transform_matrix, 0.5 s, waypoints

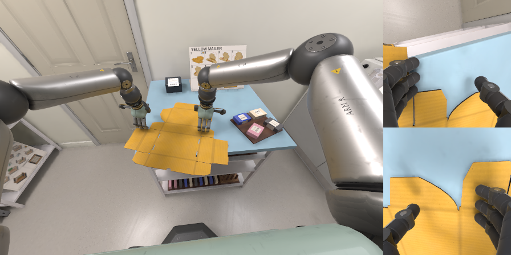R 647 -134 30, 19 -6 -98, -94 26 -20, 79, tips 0 -49 145, 23 47 147, 0 48 147, -23 48 147. L 705 201 37, 36 3 -93, 91 -25 34, 79, tips 0 49 145, 23 -47 147, 0 -47 147, -23 -51 146. Base. Head -6 47. Camera 135 -7 550, 68 -7 -73, -10 -99 0
right matrix: -0.265 -0.944 0.195 0.647 -0.964 0.259 -0.057 -0.134 0.003 -0.203 -0.979 0.030; gripper: 0.079; thumb: 0.000 -0.049 0.145; index: 0.023 0.047 0.147; middle: 0.000 0.048 0.147; ring: -0.023 0.048 0.147
left matrix: 0.225 0.905 0.360 0.705 0.967 -0.252 0.028 0.201 0.116 0.342 -0.932 0.037; gripper: 0.079; thumb: 0.000 0.049 0.145; index: 0.023 -0.047 0.147; middle: 0.000 -0.047 0.147; ring: -0.023 -0.051 0.146
base: 0.000 0.000 0.000
head: -0.101 0.819

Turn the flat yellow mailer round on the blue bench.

right matrix: -0.049 -0.977 0.205 0.649 -0.999 0.048 -0.012 -0.125 0.002 -0.206 -0.979 0.028; gripper: 0.080; thumb: 0.000 -0.050 0.144; index: 0.023 0.048 0.146; ring: -0.023 0.049 0.147
left matrix: 0.044 0.969 0.244 0.636 0.999 -0.048 0.009 0.216 0.020 0.243 -0.970 0.032; thumb: 0.000 0.050 0.145; ring: -0.023 -0.051 0.147
